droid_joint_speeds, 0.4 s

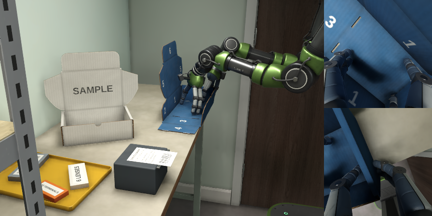R joints -8 3 103 30 -76 112, 552 -120 828, 24 -8 -97, -33 -95 0, 28, tips 0 -45 149, 12 -3 145, -12 3 146. L joints -22 17 84 10 -61 141, 616 16 820, 19 17 -97, 59 -81 -3, 119, tips 0 69 146, 12 -67 147, -12 -67 147. Torso joints 616. Base. Camera 370 1320 1279, 25 -91 -33, -96 -27 0

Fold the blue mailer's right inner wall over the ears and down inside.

[-0.08, -0.03, 0.02, -0.24, 0.17, 0.50, 0.66, 0.000, -0.029, -0.005, 0.000, 0.008, 0.003, 0.000, 0.012, 0.004, 0.00, 0.00, 0.00, 0.00, 0.00, 0.00, 0.03, 0.000, 0.000, 0.000, 0.000, 0.000, 0.000, 0.000, -0.002, -0.001, 0.000, 0.000, 0.000, 0.000]
